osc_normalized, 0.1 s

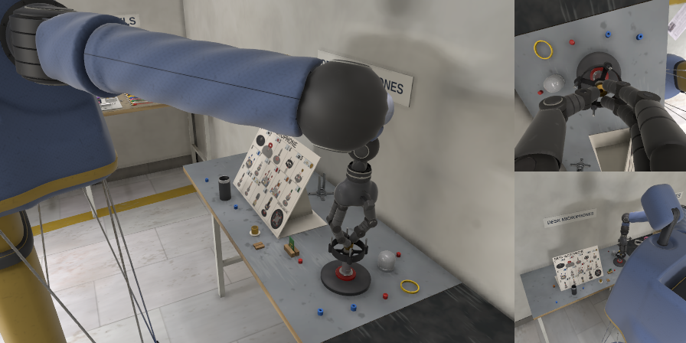R 640 -504 146, -4 1 -100, -90 44 4, 1, tips 0 -12 175, 15 13 178, -15 12 175. Base. Camera -54 -1106 797, 49 74 -45, 82 -57 -3

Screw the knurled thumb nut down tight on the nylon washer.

[-0.002, -0.004, 0.001, -0.004, -0.001, -0.292, 1.00, 0.000, 0.000, 0.000, 0.000, 0.000, 0.000, 0.000, 0.000, 0.000, 0.000, 0.000, 0.000]
